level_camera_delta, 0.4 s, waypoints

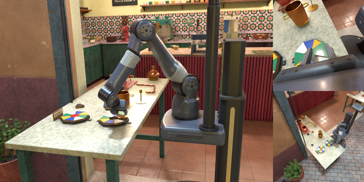R -100 473 1310, 20 65 73, 96 -1 -26, 47. Base. Camera 1337, -1 26 96, 100 3 0

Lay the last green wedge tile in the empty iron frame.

R502506499500500500497 B500500500
